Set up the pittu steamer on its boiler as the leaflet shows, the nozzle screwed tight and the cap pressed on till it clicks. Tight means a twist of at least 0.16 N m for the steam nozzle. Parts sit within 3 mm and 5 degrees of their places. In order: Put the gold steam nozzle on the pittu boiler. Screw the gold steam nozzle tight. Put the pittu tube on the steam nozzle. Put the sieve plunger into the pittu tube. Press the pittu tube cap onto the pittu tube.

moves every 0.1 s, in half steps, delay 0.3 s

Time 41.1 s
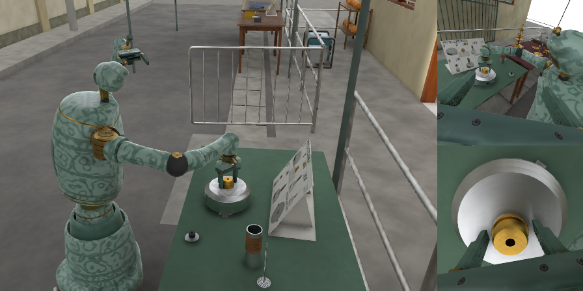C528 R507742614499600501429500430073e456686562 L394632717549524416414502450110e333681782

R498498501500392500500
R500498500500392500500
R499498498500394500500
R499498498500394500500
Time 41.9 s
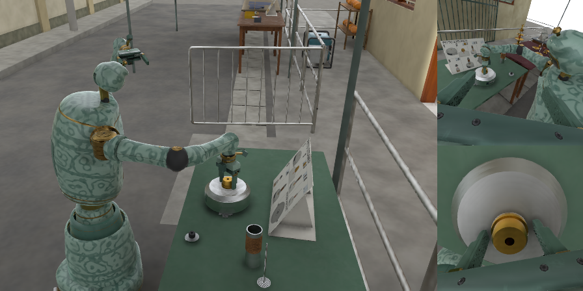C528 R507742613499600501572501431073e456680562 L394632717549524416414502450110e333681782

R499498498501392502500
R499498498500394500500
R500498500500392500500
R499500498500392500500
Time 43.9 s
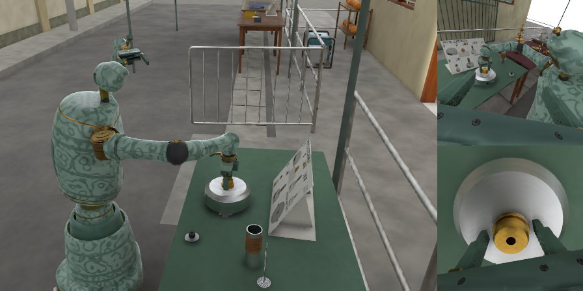C528 R507742614499600501525499597073e457674563 L394632717549524416414502450110e333681782

R499498498500500500460
R498498496500500500490
R498498496499524498490
R498498496499564498490
R498498496500594500500
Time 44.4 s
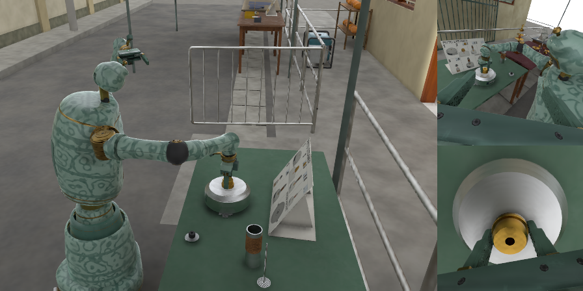C528 R507742614499600502525499597056e457674563 L394632717549524416414502450110e333681782

R498498496500604500500
R498498496500606500500e502518499
R498498496500608500500
R498498496500608500500
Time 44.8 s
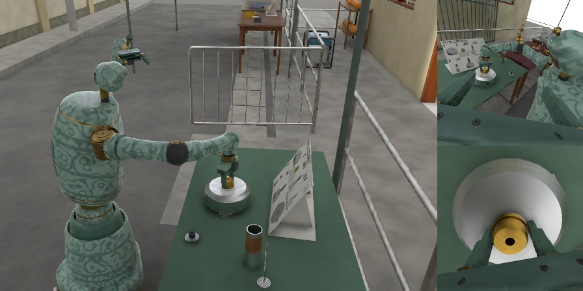C528 R507742614499600501560499580056e456675563 L394632717549524416414502450110e333681782

R498498496500606500500
R498498496500606500500
R498498496498606501500
R499498498498606501500
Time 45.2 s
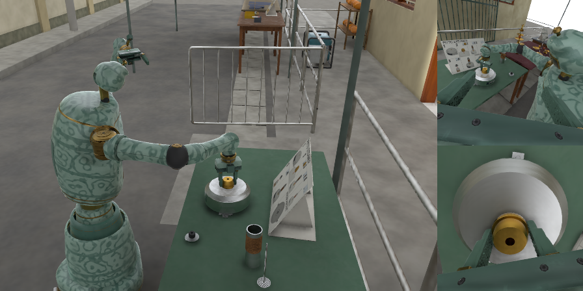C528 R507742614499600502599500516056e456678562 L394632717549524416414502450110e333681782

R499498498498606501500
R499498498500606500500
R499498498500606500500
R499498498500606500500
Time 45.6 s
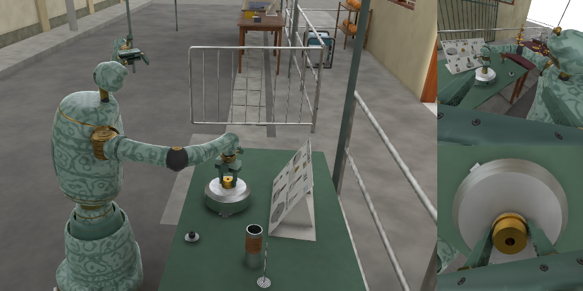C528 R507742614499600502582501442056e456680562 L394632717549524416414502450110e333681782

R499498498498606501500
R499498498498604501500
R499498498499606498500
R499498498497602499500
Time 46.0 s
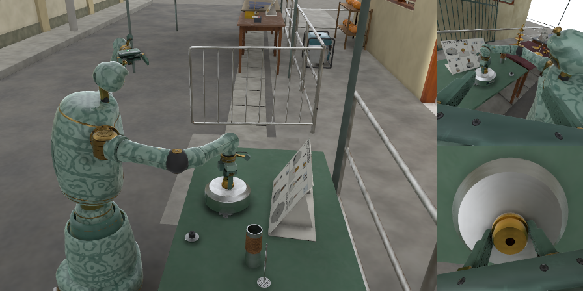C528 R507742614499600502517502401056e456683562 L394632717549524416414502450110e334681782

R499498498498604501500
R499498498498582501500
R499498498498542501500
R497500499500514500460
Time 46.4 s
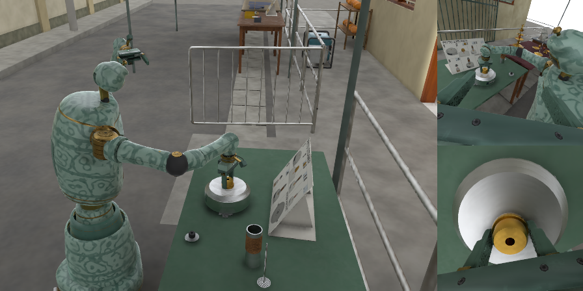C528 R507742614499600502444501417056e456686562 L394632717549524416414502450110e333681782

R497500499500504500490
R497500499500504500490
R497500499500502500490
hold
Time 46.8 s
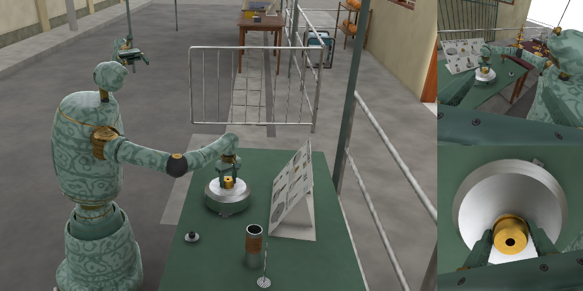C528 R507742613499600501418500442058e456687562 L394632717549524416414502450110e334681782

hold
hold
R497500499500502500528
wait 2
R500498500
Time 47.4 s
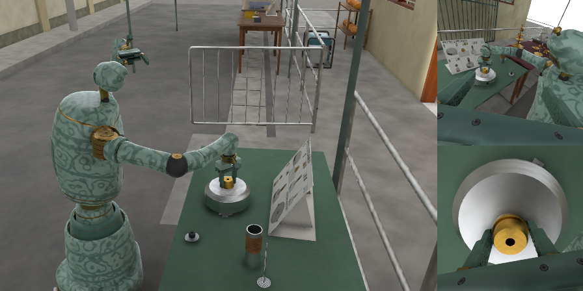C528 R507742613500600501418501443058e456687562 L394632717549524416414502450110e334681782

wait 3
R502480487495496496505
R507460471492490489500
R514448442488486482500
R519450417485484476500
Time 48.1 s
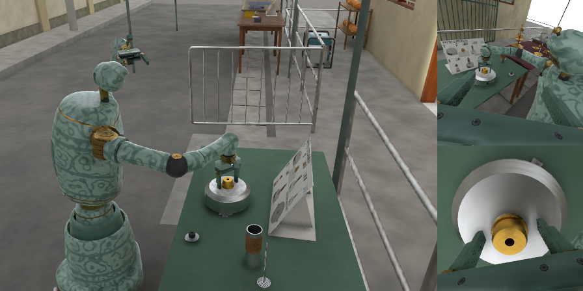C528 R507742613500600501417500444086e456687562 L394632717549524416414502450110e333681782

R523458399484480475500
R525468394482480475500
R524476392481480474500
R523480390481480474500
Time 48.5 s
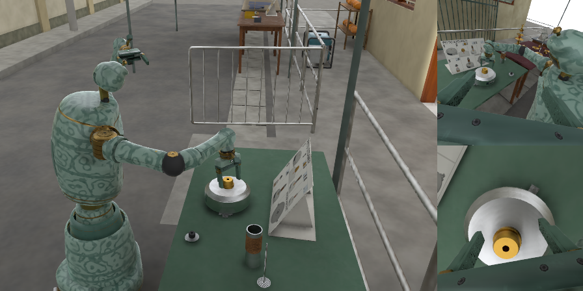C528 R510733602512599494423505436091e453681554 L394632717549524416414502450110e334681782

R519482388481480474500
R517484389481480474500
R516484389481480474500
R514484390481480474500
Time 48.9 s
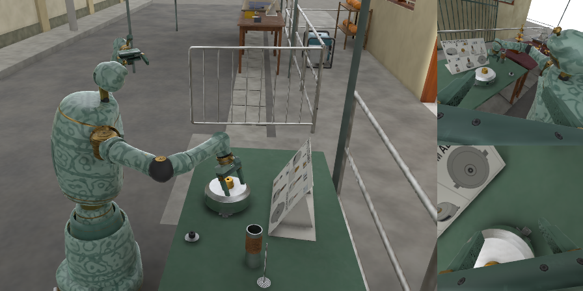C528 R515728579533593485436510424091e443679539 L394632717549524416414502450110e334681782

R511486390481480474500
R508484389481480474500
R503484392483480473500
R500482394484480475500
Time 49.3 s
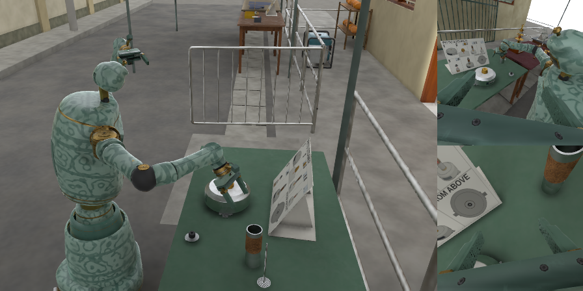C528 R518724556553582479450510414091e430680526 L394632717549524416414502450110e334681782

R494482396484482475500
R491484407485482476500
R498496433488486482500
R506508460491490487500
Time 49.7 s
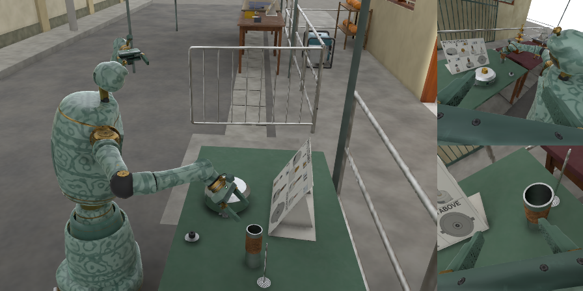C528 R519721532570568478465506407091e414680517 L394632717549524416414502450110e334681782

R507510483
R502502495
R499498498501500497500
hold
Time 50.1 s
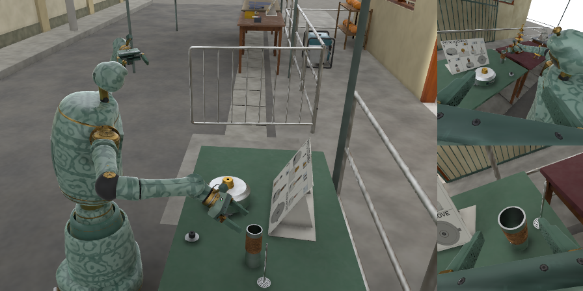C528 R519720517581555480475501403091e405679514 L393632717549524416414502450110e333681782

R500500500500500500500
hold
hold
hold
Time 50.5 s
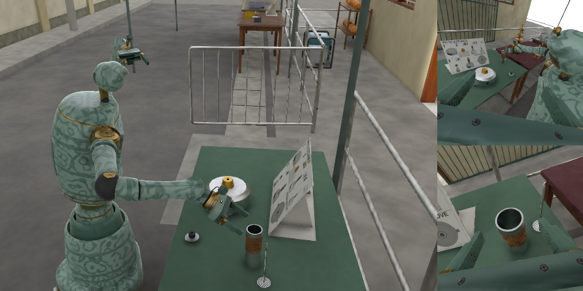C528 R519720516582553480476501403091e405679514 L394632717549524416414502450110e334681782

hold
hold
R500500500
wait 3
R512514498
R527530495500500500489
R538542491
R542544489
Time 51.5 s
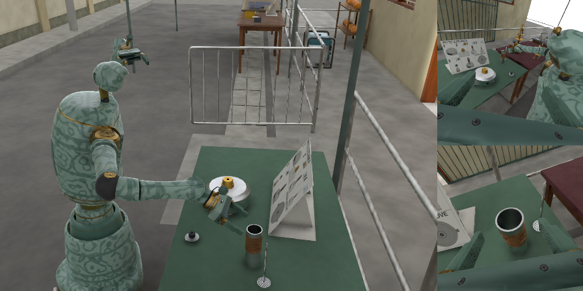C528 R520721517582554480476501403091e405679514 L394632717549524416414502450110e333681782

R538540491
R532536492
R528530492
R522524495
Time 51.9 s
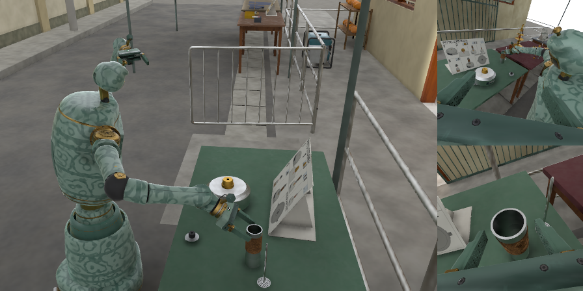C528 R527729515582554480476501403080e413681517 L394632717549524416414502450110e334681782

R512512498
hold
hold
hold
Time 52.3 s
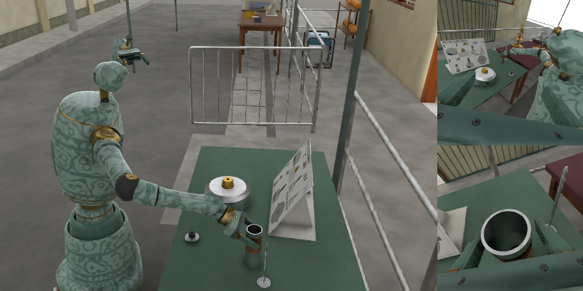C528 R533736513582554480476501403080e420684520 L394632717549524416414502450110e334681782

hold
R500500500499500498460
R500498500499500498460
R500498500500500500460
R500498500500500500490
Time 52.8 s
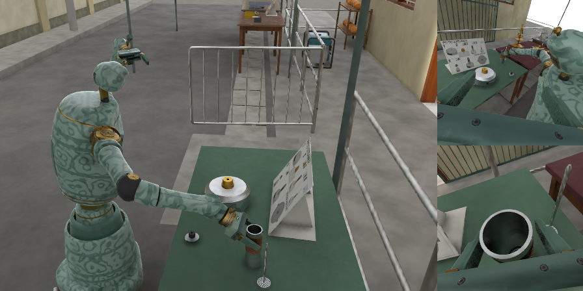C528 R534736513582554480476501403080e420684520 L394632717549524416414502450110e333681782

R497488506500498500490
R495470516501492502490
R492452536501488502500
R487442561500482500500
